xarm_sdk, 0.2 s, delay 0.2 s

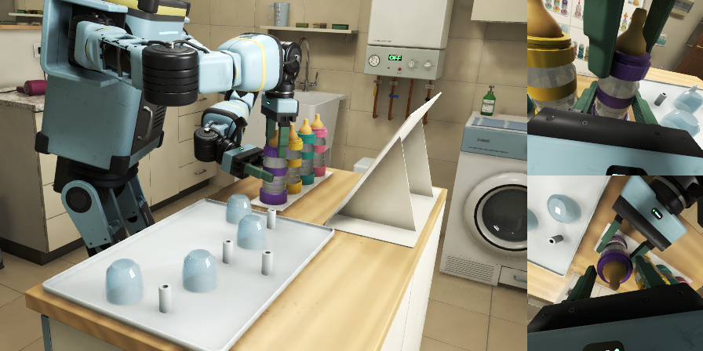R 441 -225 139, 0 0 -100, -41 91 0, 70. L 443 -226 77, 89 -43 -17, -43 -90 -1, 57. Base. Camera 509 -1300 416, -8 95 -31, 99 10 5
right.set_servo_cartesian([440.8, -225.1, 138.6, 179.9, -0.1, -155.7])
right.set_gripper_position(540)
left.set_servo_cartesian([443.2, -226.3, 76.9, -177.2, -80.0, -28.5])
left.set_gripper_position(439)
base.move(0.0, 0.0, 0.0)

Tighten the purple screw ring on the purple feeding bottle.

right.set_servo_cartesian([440.6, -225.3, 138.5, 179.9, 0.0, -155.6])
right.set_gripper_position(474)
left.set_servo_cartesian([443.1, -226.3, 76.9, -177.4, -80.0, -28.2])
left.set_gripper_position(365)
base.move(0.2, 0.0, 0.0)
